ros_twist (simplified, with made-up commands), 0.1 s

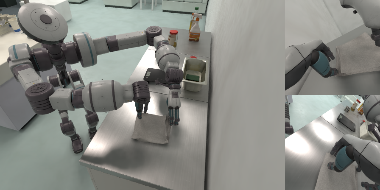R 675 329 35, 9 -9 -99, -73 67 -13, 36, tips 21 30 153, 30 86 154, 6 87 155. L 800 456 34, 28 -14 -95, -85 42 -31, 40, tips 21 -26 154, 30 -86 154, 6 -87 154. Camera 1319 -7 805, -67 36 -66, 47 88 0

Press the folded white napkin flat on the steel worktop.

right_twist: {linear: {x: 0.027, y: -0.013, z: 0.026}, angular: {x: 0.00, y: 0.00, z: 0.00}}
right_gripper: {position: 0.036}
right_thumb: {thumb_x: 0.000, thumb_y: 0.000, thumb_z: 0.000}
right_index: {index_x: 0.000, index_y: 0.000, index_z: 0.000}
right_middle: {middle_x: 0.000, middle_y: -0.009, middle_z: -0.011}
left_twist: {linear: {x: -0.057, y: -0.100, z: 0.079}, angular: {x: 0.00, y: 0.00, z: 0.00}}
left_gripper: {position: 0.039}
left_thumb: {thumb_x: 0.000, thumb_y: -0.022, thumb_z: -0.001}
left_index: {index_x: 0.000, index_y: 0.000, index_z: 0.000}
left_middle: {middle_x: 0.000, middle_y: 0.000, middle_z: 0.000}
